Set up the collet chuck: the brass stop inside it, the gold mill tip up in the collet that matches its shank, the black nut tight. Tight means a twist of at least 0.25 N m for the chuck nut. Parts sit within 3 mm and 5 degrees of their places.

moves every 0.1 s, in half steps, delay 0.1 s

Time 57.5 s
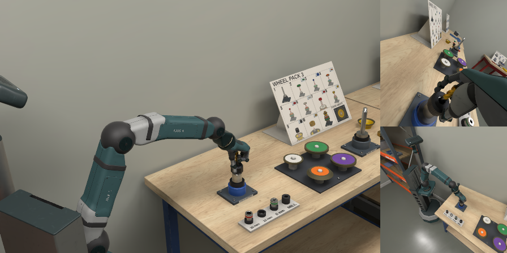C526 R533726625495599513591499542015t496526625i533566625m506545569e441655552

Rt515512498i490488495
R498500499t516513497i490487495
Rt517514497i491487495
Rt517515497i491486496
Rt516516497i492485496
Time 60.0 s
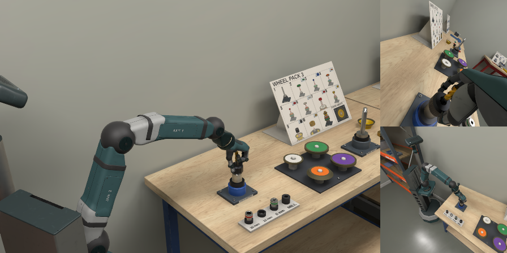C526 R533726626495599513590499543022t503521624i523571626m506545570e441655553

Rt509498500i494501500
Rt507496500i496503500
Rt506495500i499505500
Rt499497500i503503500
Rt490499500i510500500
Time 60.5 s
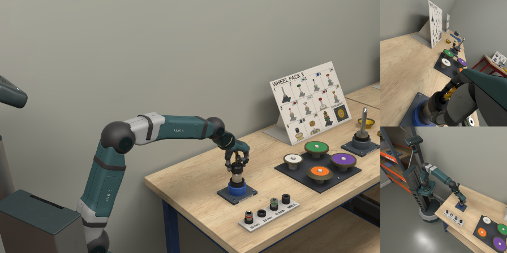C526 R533726625494599513590500543031t514515624i515577626m506545570e441655553

Rt483505500i517495500
Rt481509499i518491499
Rt489510499i511491499
Rt499512501i500489499
Rt509516500i493485497
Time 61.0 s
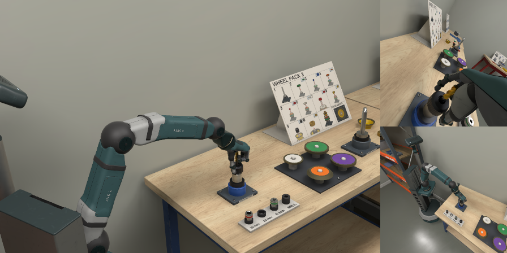C526 R533726625494599513591500542019t493523624i536568625m506545570e441655552

Rt512517500i490483496
Rt514511500i491487496
Rt514510500
Rt515510499i491487496
Rt516511499i490488496
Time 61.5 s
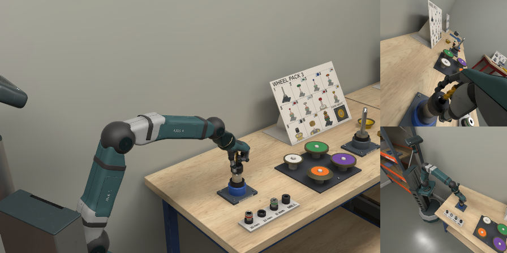C526 R533726625495599513591499542015t496526624i533566625m506545570e441655552

Rt518511498i489488495
Rt519512497i490487495
Rt520513497i491486495
Ri492485496
Rt515517497i494484496
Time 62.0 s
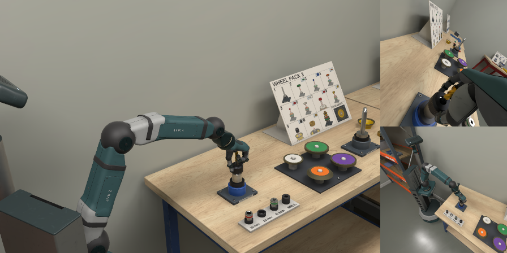C526 R533726625495599513590499543023t506520624i521572625m506545570e441655553

Rt507497500i495502500
Rt507494500i498505500
Rt504495500i500504500
Rt494498500i507501500
Rt485503500i515497500
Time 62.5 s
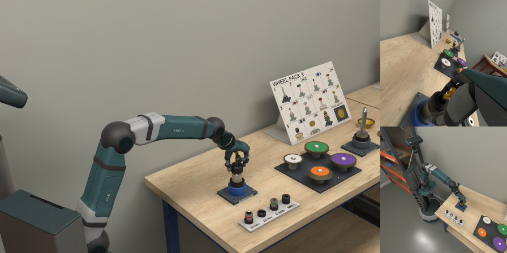C526 R533726625495599513590500543032t514514624i516577626m506545570e441655552

Rt480508500i518493500
Rt485510500i514491500
Rt496511500i505490499
Rt507515500i496486497
Rt512517500i491484496
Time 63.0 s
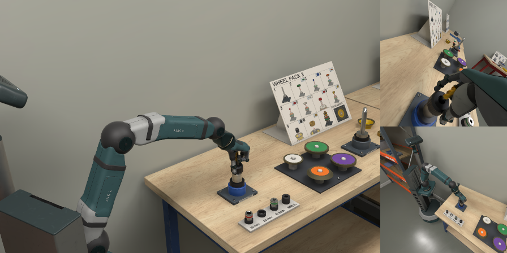C526 R533726625495599513591500542015t494525624i536567625m506545570e441655552

Rt514511501i491486497
Rt514510500i491487496
Rt514510499i490487496
Rt516510498i490487495
Rt517511498i489488495
Rt518512498i489488496
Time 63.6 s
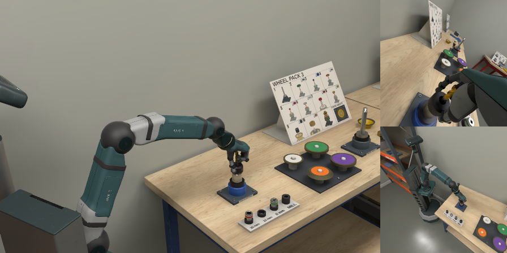C526 R533726625495599513590499543017t498524624i530568625m506545570e441655552

Rt519513498i490487496
Rt520514498i492485496
Rt519515497i495484496
Rt513496501i495502500
Rt513493501i497504500
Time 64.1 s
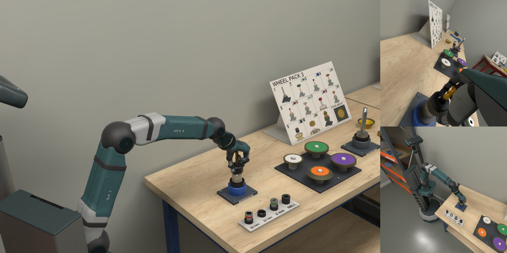C526 R533726625495599513590499543023t503520623i518572626m506545570e441655553

Rt507494500i498505499
Rt497497500i503502500
Rt488501500i511499500
Rt482506500i518494500
Rt482509500i517491500
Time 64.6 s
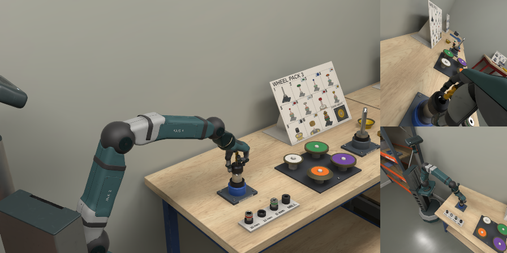C526 R533726625495599513591500542031t506515624i523577626m506545570e441655552

Rt491510500i509491500
Rt502513501i499488499
Rt511517500i492484496
Rt512517499i491484495
Rt514511500i491487496
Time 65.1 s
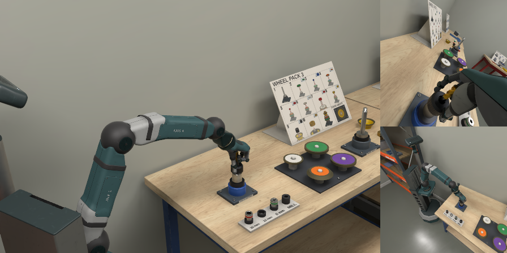C526 R533726625494599513591500542014t495527625i535566625m506545570e441655552

Rt514510500
Rt515510499i490488496
Rt516511498i489488495
Rt518511498i489488495
Rt519512497i490487495
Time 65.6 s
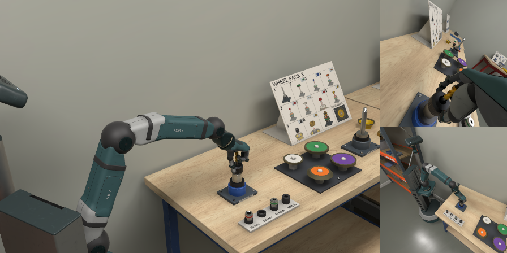C526 R533726625495599513590499543018t498524624i528569626m506545570e441655552

Rt519514498i491485496
Rt519515498
Rt515517497i496484496
Rt507496500i496503500
Rt506494500i497505500
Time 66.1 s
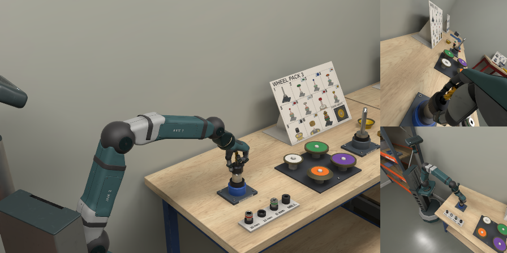C526 R533726625495599513590499543025t508519624i517573626m506545570e441655553

Rt503495500i501504500
Rt493498500i509501500
Rt484503500i516496500
Rt481508500i518492500
Rt487510499i512491499
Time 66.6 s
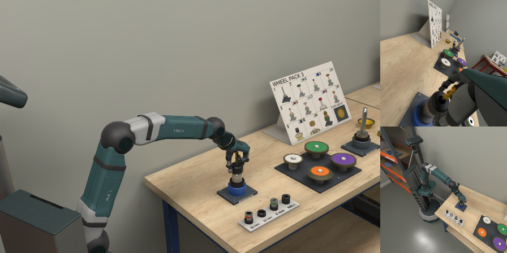C526 R533726625494599513591500542030t502515625i528575626m506545570e441655552

Rt498512500i503489499
Rt508516500i494486497
Rt512517500i491483496
Rt514511501i491486497
Rt514510500i491487496
Rt514510499i490487496
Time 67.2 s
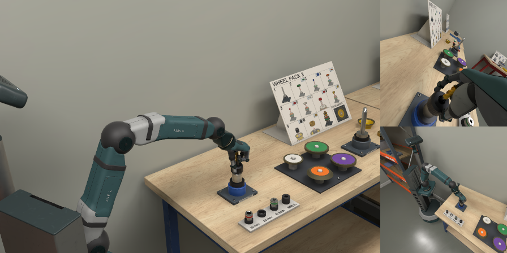C526 R533726625494599513591500542014t496526625i535566625m506545570e441655552

Rt515511498i489487495
Rt517511498i489488495
Rt519512498i490487495
Rt519513498i491486496
Rt519515498i492485496
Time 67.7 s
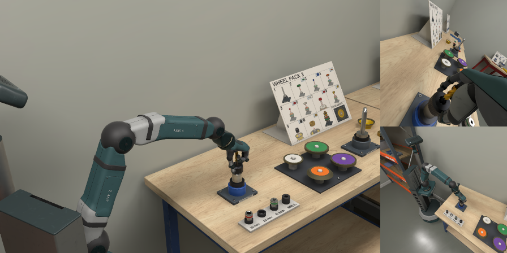C526 R533726625495599513590499543020t499522623i525570626m506545570e441655553

Rt518516497i494484496
Rt508497500i495502500
Rt507495500i497504500
Rt504495500i499505500
Rt496497500i506502500
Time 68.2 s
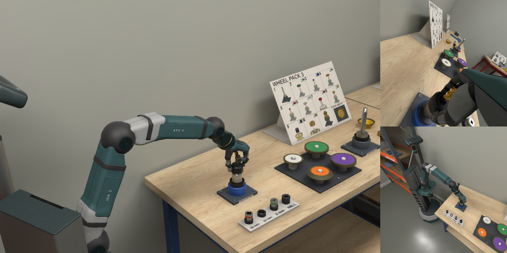C526 R533726625495599513590499543029t513516624i515575626m506545570e441655553

Rt487501500i514498500
Rt481507500i518493500
Rt483509499i515491499
Rt493511500i507490499
Rt504514500i497487498
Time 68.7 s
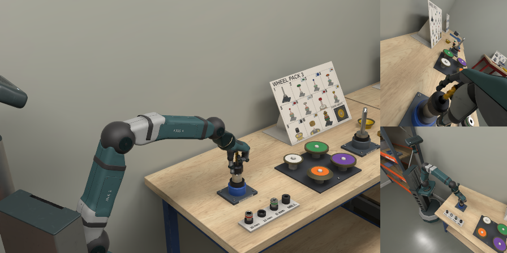C526 R533726625494599513591500542024t495519624i534571626m506545570e441655552

Rt511517500i491484496
Rt515512501
Rt514510500i491487496
Rt515510500i491487496
Rt515510499i490487496
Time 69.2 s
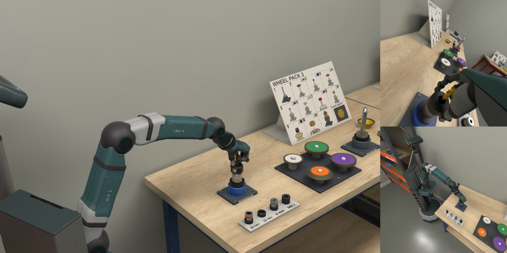C526 R533726625495599513591500542015t497526624i533566625m506545570e441655552

Rt517511498i490488495
Rt518512497i489488495
Rt519513497i490487495
Rt519514497i491485496
Rt519515498i493484496
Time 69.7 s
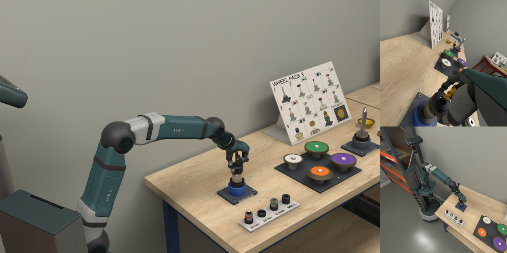C526 R533726625495599513590499543021t501522623i522572625m506545570e441655553

Rt513497501i494501500
Rt512494501i496504500
Rt507494501i498505500
Rt499496500i503503500
Rt490500500i511500500
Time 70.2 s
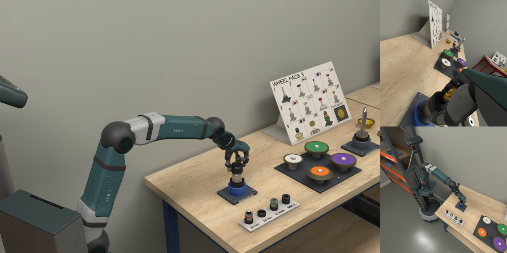C526 R533726625495599513590500543031t514515624i515577626m506545570e441655553

Rt482505500i517495500
Rt482509500i518491500
Rt489510499i511491499
Rt500513500i500488498
Rt509516500i492485497
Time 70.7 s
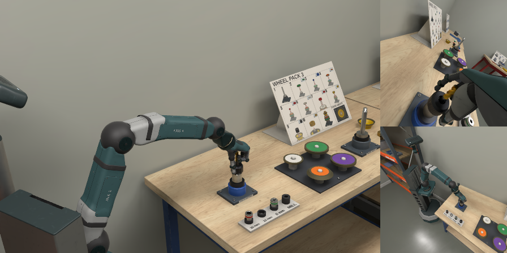C526 R533726625494599513591500542019t493523624i536568625m506545570e441655552

Rt512517499i490483496
Rt514511501i492487497
Rt514510500i491487496
Rt515510499i490487496
Rt516510498i490487495
Rt518511498i490487495
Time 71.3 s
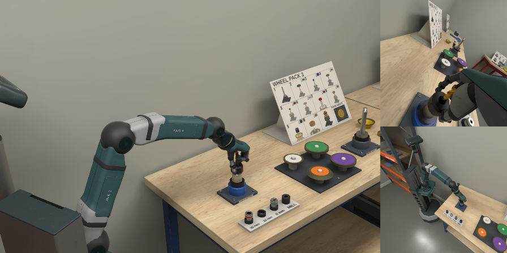C526 R533726625495599513590499543016t497525624i530568626m506545570e441655552

Rt518512497i490487495
Rt519514498i491486496
Rt519515498i492485496
Rt518515498i495484496
Rt513495501i496502500
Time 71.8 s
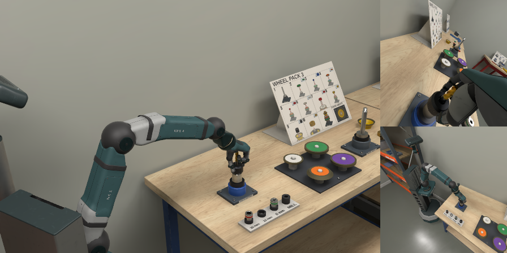C526 R533726625495599513590499543022t502521623i518572626m506545570e441655553

Rt512492501i497505500
Rt505495500i500505500
Rt494498500i507502500
Rt485503500i515497500
Rt481507500i519492500
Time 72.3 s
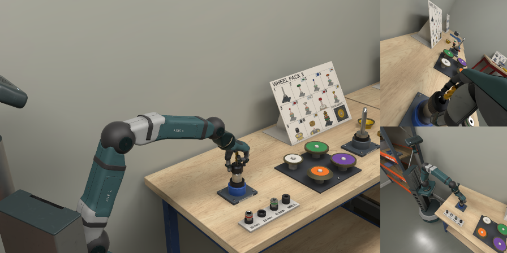C526 R533726625494599513591500542032t510514624i520578626m506545570e441655552

Rt485510499i514491499
Rt496511500i505490499
Rt506515501i495486498
Rt512517500i491483496
Rt514511500i491486496
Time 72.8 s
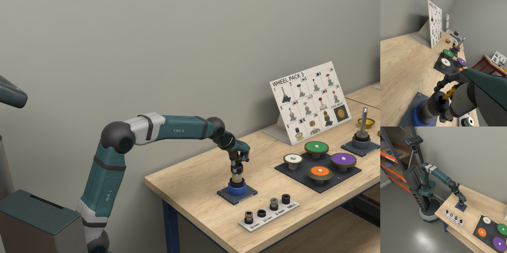C526 R533726625495599513591500542014t495526625i535566625m506545570e441655552

Rt514511500i491487496
Rt514510499i490487496
Rt516511499i490488496
Rt517511498i489488495
Rt518512497i489487495
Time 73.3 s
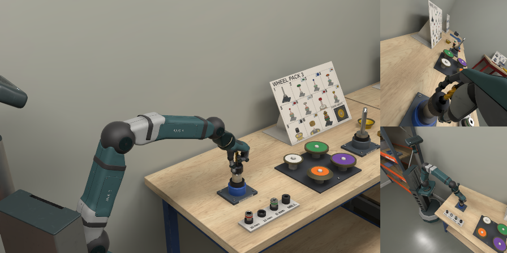C526 R533726625495599513590499543017t498524624i530568626m506545570e441655552

Rt519513497i490486495
Rt519514498i492485496
Rt519515498i495484496
Rt512497501i495502500
Rt512494501i497504500
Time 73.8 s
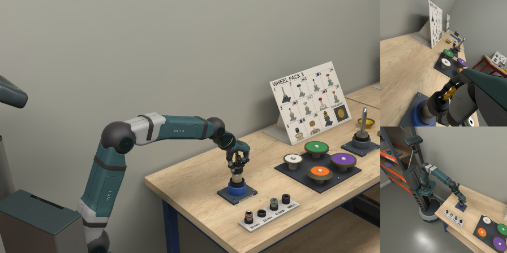C526 R533726625495599513590499543023t503520623i517573626m506545570e441655553

Rt507494500i498505499
Rt498497500i504502500
Rt489500500i512499500
Rt482506500i518494500
Rt482509500i517491500
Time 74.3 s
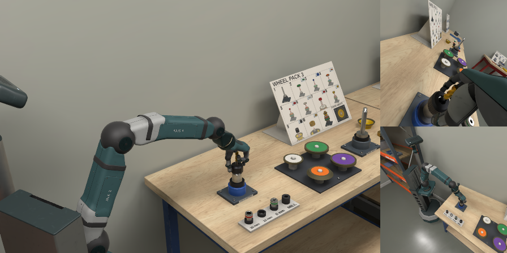C526 R533726625494599513591500542031t506514624i523577626m506545570e441655552

Rt491510500i509491500
Rt502513501i499488499
Rt510517500i491484496
Rt512517499i491484495
Rt514511500i491487496
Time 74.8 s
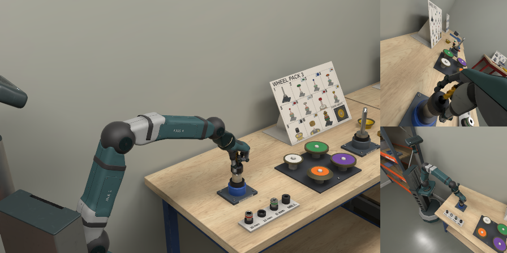C526 R533726625494599513591500542014t495526625i534566625m506545570e441655552

Rt514510500i491487496
Rt515510499i490487496
Rt517511498i490487495
Rt518512497i490487495
Rt519513497i490487495
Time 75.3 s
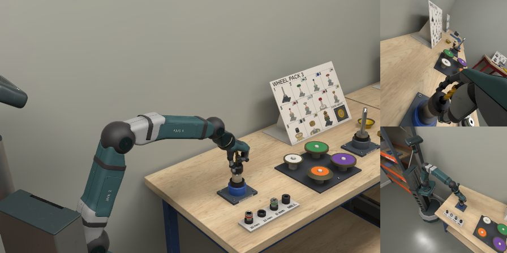C526 R533726625495599513590499543018t498523624i529569626m506545570e441655553

Rt519514498i491486496
Rt519515498i492485496
Ri495484496
Rt507497500i496503500
Rt506494500i498505500
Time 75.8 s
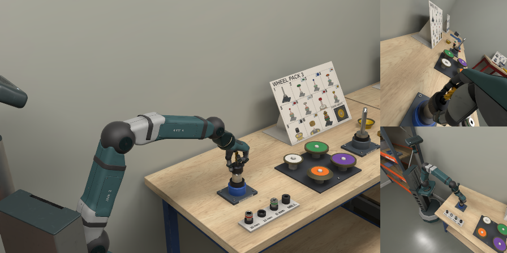C526 R533726625495599513590499543025t508519624i517573626m506545570e441655553

Rt503495500i501504500
Rt492498500i508501500
Rt484503500i516496500
Rt481508500i518492500
Rt487510499i512491499
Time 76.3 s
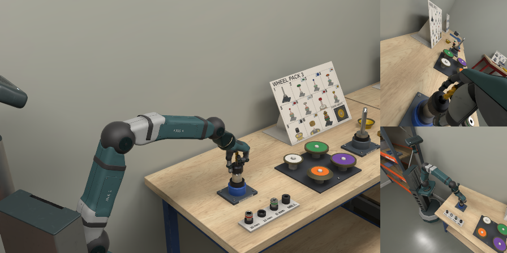C526 R533726625494599513591500542030t502515625i528575626m506545570e441655552

Rt498512500i503489499
Rt508516500i494486497
Rt512517500i491483496
Rt514511500i491486496
Ri491487496
Rt514510499i490487496
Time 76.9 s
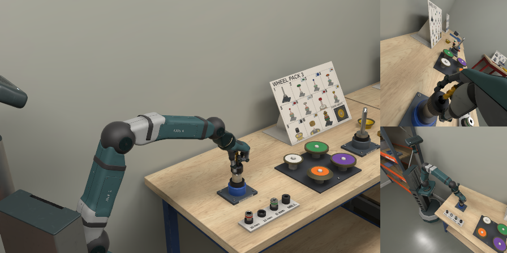C526 R533726625494599513591500542014t496526625i534566625m506545570e441655552

Rt516511499i490487496
Rt517511498i489488495
Rt518512497i489487495
Rt519513497i490486495
Rt519514498i492485496
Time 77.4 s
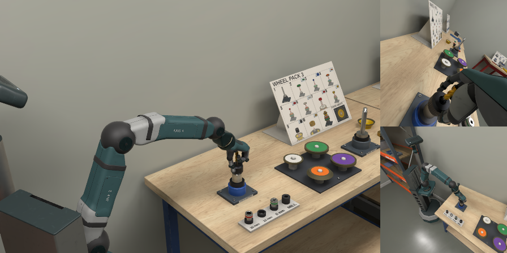C526 R533726625495599513590499543020t499523623i525570626m506545570e441655553

Rt518515498i495484496
Rt512496501i496502500
Rt512493501i497505500
Ri499505500
Rt496497500i505502500
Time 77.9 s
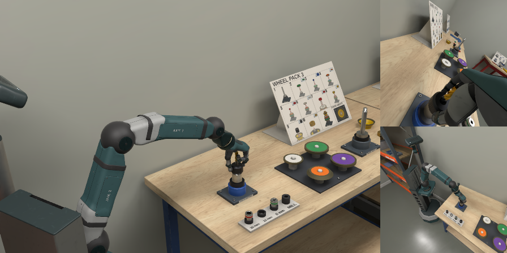C526 R533726625495599513590499543029t512517624i515576626m506545570e441655553

Rt487501500i514498500
Rt481506500i519493500
Rt483509500i516491500
Rt493511500i507490499
Rt505515500i497487498
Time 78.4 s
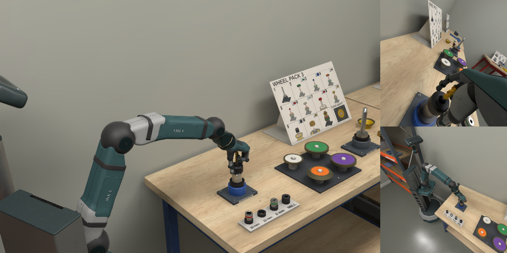C526 R533726625494599513591500542025t495518624i534572626m506545570e441655552

Rt512518500i491484496
Rt515511500i491486496
Ri491487496
Rt514510500i490487496
Rt515511499i490487496
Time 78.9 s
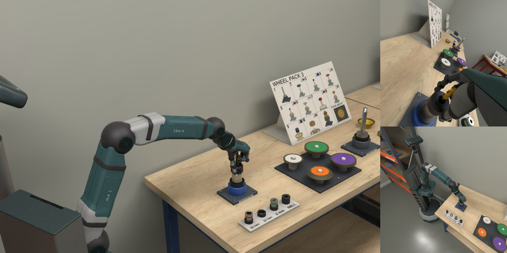C526 R533726625495599513591500542014t497526624i534566625m506545570e441655552

Rt517511498i490488495
Rt518512497i490487495
Rt519513497i490487495
Rt519514498i491485496
Rt519515498i493484496
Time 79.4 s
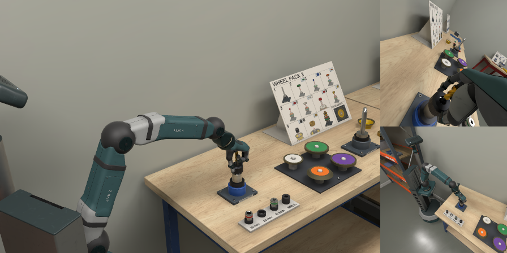C526 R533726625495599513590499543021t500522623i524571625m506545570e441655553

Rt510516497i497484496
Rt507509498i498490498
Rt506498500i497501500
Rt506494501i497505500
hold
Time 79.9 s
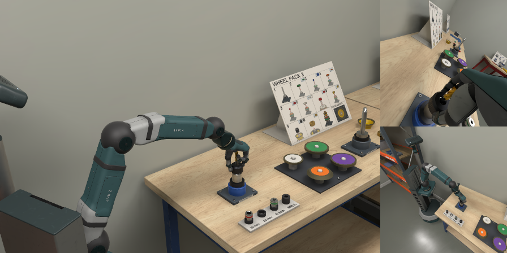C526 R533726625495599513590499543028t511517624i516575626m506545570e441655553

Rt502497500
hold
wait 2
Rt501501500i501501500m500499503
Rm500499504
Rt501503500i501497500m500499504
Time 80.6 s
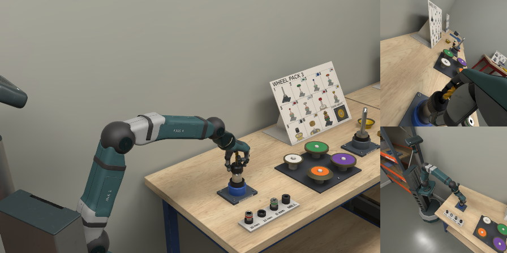C526 R533726625494599513591500542032t515514624i515578626m506544572e441655552

Rt500505500i500494500
Rt500505500
Rt500505500i500498500
Ri500495499
Rt500509499i501489498m500500497
Rt501515497i502483496
Rm500500497
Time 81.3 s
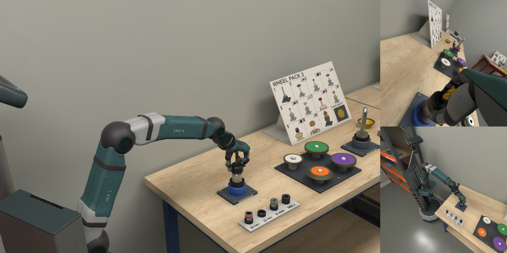C526 R533726625494599513591500542026t515518625i515574625m506543573e441655552

Rt501516497i502483497m500500497
Rm500500497
Rm500500497
Rm500500497
hold
Rm500500497
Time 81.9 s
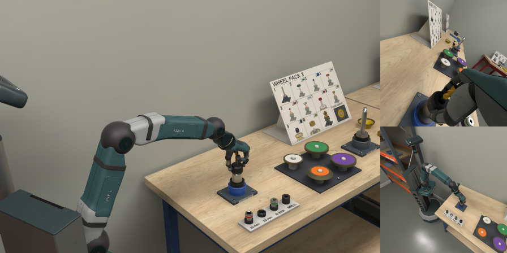C526 R533726625495599513591499542025t516518624i515573626m506543567e441655552

hold
Rm500501497
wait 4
Rt501513498i501487498m500500501
Rt500499500i500501500m500500502
Rt499495500i501505500m500500503
Rt493496500i507503500
